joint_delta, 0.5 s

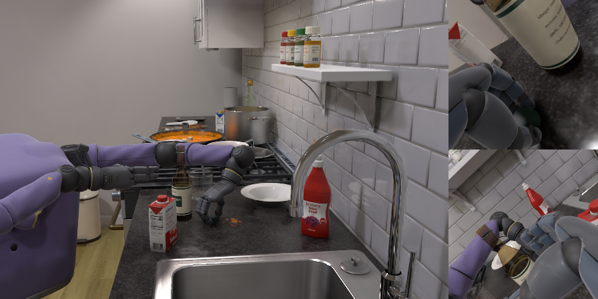R joints 99 -2 -80 102 22 -40 150, 440 262 168, -23 96 -15, 97 23 -1, 83, tips 17 -12 104, 26 92 107, 7 92 107. L joints 107 51 -87 50 128 -102 -94, 579 411 16, -2 -4 -100, 17 98 -5, 20, tips 17 -22 105, 26 -57 106, 7 -57 107. Torso joints 206. Camera 1397 -519 494, -62 75 -22, 77 64 -1

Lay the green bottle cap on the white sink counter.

R500500500501500499500500t500499500i500500499m500500500 L500501501501501500500506t500504500i500496500m500496500
